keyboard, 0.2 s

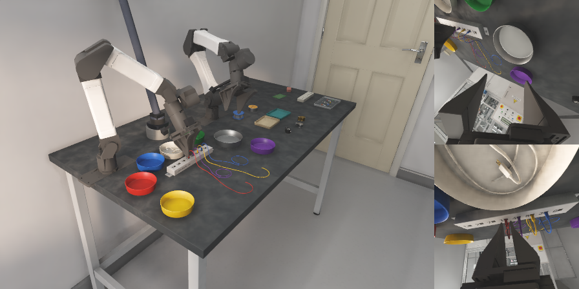R -85 574 982, 48 80 -36, 60 0 80, 15. L 81 485 1199, 12 75 -65, 73 38 57, 75. Camera 614, 2 48 88, 100 -4 0

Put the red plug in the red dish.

R> a1 x3
